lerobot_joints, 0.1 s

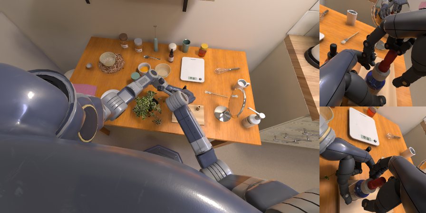R joints -41 14 -8 83 -32 -81 65, 434 30 119, 0 0 -100, 96 -28 0, 55, tips 13 12 124, 24 82 125, 7 82 125, -10 40 62, -22 39 55. L joints 22 32 -46 37 93 -75 -46, 437 33 78, -59 -58 -56, -70 72 0, 70, tips 15 -4 124, 24 -90 125, 7 -89 125, -10 -41 62, -22 -40 56. Torso joints 695. Base. Head 22 66. Camera 89 23 783, 38 15 -91, 38 -93 0
{"right_j1.pos": -40.6, "right_j2.pos": 14.4, "right_j3.pos": -8.2, "right_j4.pos": 82.9, "right_j5.pos": -31.5, "right_j6.pos": -81.2, "right_j7.pos": 65.2, "right_grip.pos": 57, "right_thumb_x.pos": 13.2, "right_thumb_y.pos": 11.7, "right_thumb_z.pos": 124.0, "right_index_x.pos": 24.4, "right_index_y.pos": 82.0, "right_index_z.pos": 125.1, "right_middle_x.pos": 6.6, "right_middle_y.pos": 81.8, "right_middle_z.pos": 125.1, "right_ring_x.pos": -9.9, "right_ring_y.pos": 40.5, "right_ring_z.pos": 62.4, "right_little_x.pos": -21.6, "right_little_y.pos": 39.1, "right_little_z.pos": 55.4, "left_j1.pos": 22.1, "left_j2.pos": 32.2, "left_j3.pos": -45.8, "left_j4.pos": 36.6, "left_j5.pos": 92.7, "left_j6.pos": -75.4, "left_j7.pos": -45.9, "left_grip.pos": 73, "left_thumb_x.pos": 15.0, "left_thumb_y.pos": -4.5, "left_thumb_z.pos": 124.3, "left_index_x.pos": 23.5, "left_index_y.pos": -90.0, "left_index_z.pos": 125.3, "left_middle_x.pos": 6.6, "left_middle_y.pos": -89.0, "left_middle_z.pos": 124.9, "left_ring_x.pos": -10.1, "left_ring_y.pos": -41.0, "left_ring_z.pos": 61.7, "left_little_x.pos": -21.9, "left_little_y.pos": -40.0, "left_little_z.pos": 56.0, "t1.pos": 694.9, "forward.pos": 0.0, "left.pos": 0.0, "turn_left.pos": 0.0, "pan.pos": 22.2, "tilt.pos": 65.9}

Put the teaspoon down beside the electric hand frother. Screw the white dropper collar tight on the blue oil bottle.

{"right_j1.pos": -40.6, "right_j2.pos": 14.5, "right_j3.pos": -8.2, "right_j4.pos": 82.9, "right_j5.pos": -31.5, "right_j6.pos": -81.1, "right_j7.pos": 65.2, "right_grip.pos": 58, "right_thumb_x.pos": 14.3, "right_thumb_y.pos": 11.4, "right_thumb_z.pos": 124.0, "right_index_x.pos": 24.1, "right_index_y.pos": 82.2, "right_index_z.pos": 125.1, "right_middle_x.pos": 6.5, "right_middle_y.pos": 82.5, "right_middle_z.pos": 125.0, "right_ring_x.pos": -9.9, "right_ring_y.pos": 40.6, "right_ring_z.pos": 64.2, "right_little_x.pos": -20.9, "right_little_y.pos": 38.7, "right_little_z.pos": 58.5, "left_j1.pos": 22.1, "left_j2.pos": 32.2, "left_j3.pos": -45.8, "left_j4.pos": 36.6, "left_j5.pos": 92.7, "left_j6.pos": -75.4, "left_j7.pos": -45.9, "left_grip.pos": 74, "left_thumb_x.pos": 15.1, "left_thumb_y.pos": -4.2, "left_thumb_z.pos": 124.3, "left_index_x.pos": 23.5, "left_index_y.pos": -90.3, "left_index_z.pos": 125.1, "left_middle_x.pos": 6.5, "left_middle_y.pos": -89.4, "left_middle_z.pos": 124.9, "left_ring_x.pos": -10.1, "left_ring_y.pos": -41.0, "left_ring_z.pos": 63.6, "left_little_x.pos": -21.6, "left_little_y.pos": -39.3, "left_little_z.pos": 57.3, "t1.pos": 694.9, "forward.pos": 0.0, "left.pos": 0.0, "turn_left.pos": 0.0, "pan.pos": 22.1, "tilt.pos": 65.8}
